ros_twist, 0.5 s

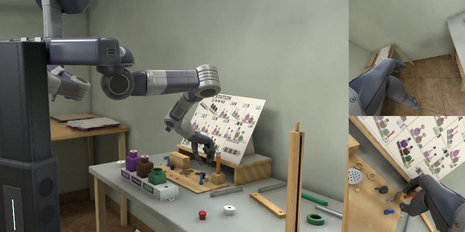R 525 -341 103, -5 -27 -96, 87 -48 9, 27, tips 15 26 125, 23 68 125, 7 67 125, -10 40 66, -21 40 60. L 543 457 328, 0 0 -100, -100 0 0, 96, tips 15 12 123, 21 -106 124, 4 -106 125, -13 -107 122, -28 -104 102. Base. Camera -936 -930 564, 88 44 -17, 45 -89 0

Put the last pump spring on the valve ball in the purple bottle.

right_twist: {linear: {x: 0.004, y: -0.004, z: -0.003}, angular: {x: -0.02, y: 0.00, z: 0.00}}
right_gripper: {position: 0.027}
right_thumb: {thumb_x: 0.000, thumb_y: 0.000, thumb_z: 0.000}
right_index: {index_x: 0.000, index_y: 0.000, index_z: 0.000}
right_middle: {middle_x: 0.000, middle_y: 0.000, middle_z: 0.000}
right_ring: {ring_x: 0.000, ring_y: 0.000, ring_z: 0.000}
right_little: {little_x: 0.000, little_y: -0.002, little_z: 0.000}
left_twist: {linear: {x: 0.000, y: -0.001, z: 0.000}, angular: {x: 0.00, y: 0.00, z: 0.00}}
left_gripper: {position: 0.096}
left_thumb: {thumb_x: 0.000, thumb_y: 0.000, thumb_z: 0.000}
left_index: {index_x: 0.000, index_y: 0.000, index_z: 0.000}
left_middle: {middle_x: 0.000, middle_y: 0.000, middle_z: 0.000}
left_ring: {ring_x: 0.000, ring_y: 0.000, ring_z: 0.000}
left_little: {little_x: 0.000, little_y: 0.000, little_z: 0.000}
cmd_vel: {linear: {x: 0.000, y: 0.000}, angular: {z: 0.000}}
